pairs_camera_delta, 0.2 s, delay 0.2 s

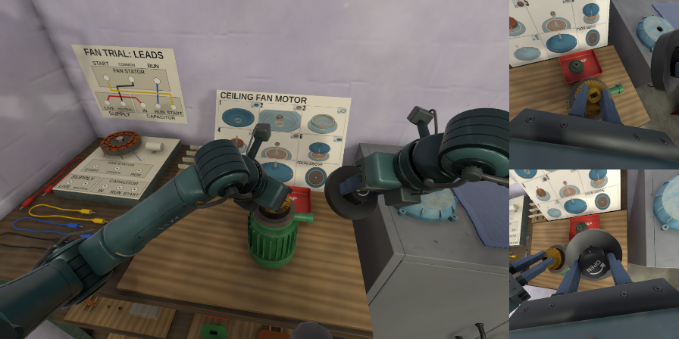R 196 37 455, -20 30 93, 98 10 18, 48. L 43 50 509, 42 25 87, 77 42 -49, 23. Base. Head 12 40. Camera 576, 0 -77 -64

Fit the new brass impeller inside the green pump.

R: position x=+0 y=+0 z=-1 grip=-9 | L: position x=+0 y=+8 z=+6 rotation rx=+0.1 ry=+0.0 rz=+0.0 grip=-22 | base forward=+0 left=+0 turn_left=+0.0
